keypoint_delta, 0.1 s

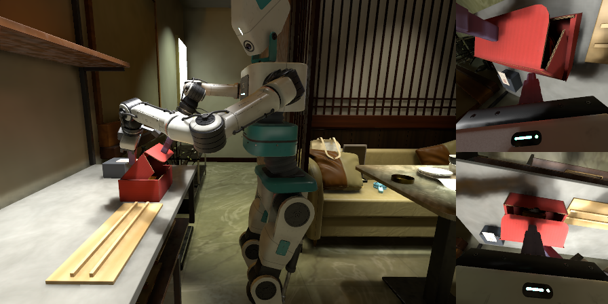R -252 199 981, -50 87 0, 0 0 -100, 0. L -368 235 938, -27 79 56, -1 58 -82, 0. Base. Camera 373, 0 21 98, 100 -1 0

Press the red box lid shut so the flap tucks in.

R493515501499500504499500495 L502503499503504496503499504 B500500500
